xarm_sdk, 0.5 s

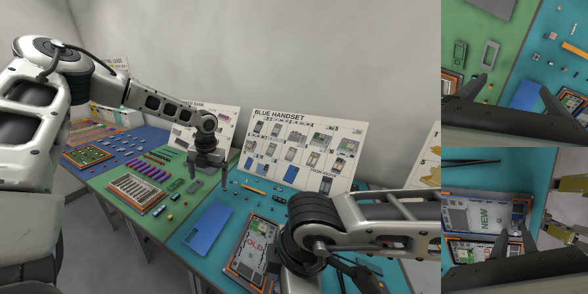R 299 3 31, 0 0 -100, -96 -29 0, 27. L 449 289 85, 0 0 -100, 15 -99 0, 110. Base. Camera 119 46 422, 77 45 -46, 50 -87 0
right.set_servo_cartesian([299.4, 3.4, 30.8, -179.8, 0.1, -73.0])
right.set_gripper_position(208)
left.set_servo_cartesian([448.7, 289.0, 85.3, 180.0, 0.1, 8.8])
left.set_gripper_position(850)
base.move(0.0, 0.0, 0.0)

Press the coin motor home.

right.set_servo_cartesian([280.3, 5.8, 28.1, -179.9, 0.1, -90.7])
base.move(-0.3, 0.0, 0.0)
